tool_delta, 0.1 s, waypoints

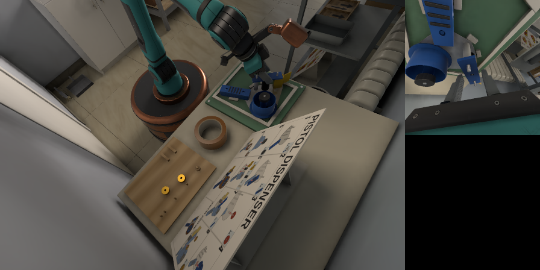R 125 522 490, 53 85 0, -1 0 100, 41. Camera 605, -17 87 47, 98 19 0

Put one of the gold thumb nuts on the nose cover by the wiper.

R502480465501500501503
